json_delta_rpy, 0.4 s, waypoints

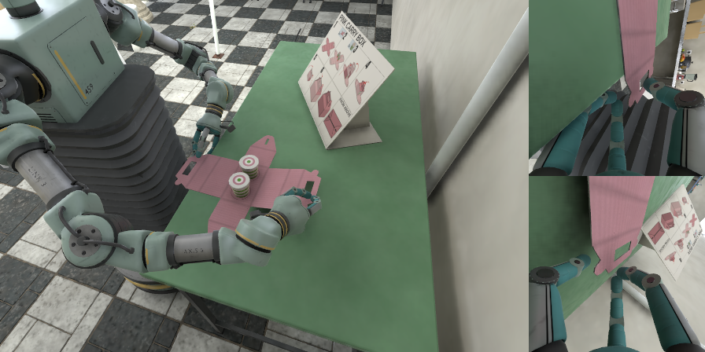R 691 -206 870, 45 77 -46, 23 39 89, 29, tips 0 -50 147, 8 4 147, -8 4 147. L 322 10 783, -20 -83 -52, 25 -56 79, 29, tips 0 51 147, 8 -4 147, -7 -4 147. Base. Camera 657 -609 1438, -12 64 -76, 99 12 -6

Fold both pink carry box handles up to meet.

{"right": {"position": {"x": 2.9, "y": 19.6, "z": 0.2}, "rotation": {"roll": -5.3, "pitch": -2.4, "yaw": 4.0}, "grip": 0.20, "thumb": {"thumb_x": 0.0, "thumb_y": -0.2, "thumb_z": 0.0}, "index": {"index_x": -0.5, "index_y": -0.3, "index_z": -0.2}, "middle": {"middle_x": 0.4, "middle_y": -0.2, "middle_z": 0.0}}, "left": {"position": {"x": -3.8, "y": -16.9, "z": 24.8}, "rotation": {"roll": 0.2, "pitch": 0.1, "yaw": 0.3}, "grip": 0.20, "thumb": {"thumb_x": 0.0, "thumb_y": 0.2, "thumb_z": 0.0}, "index": {"index_x": -0.7, "index_y": 0.2, "index_z": -0.3}, "middle": {"middle_x": 0.7, "middle_y": 0.3, "middle_z": -0.3}}}
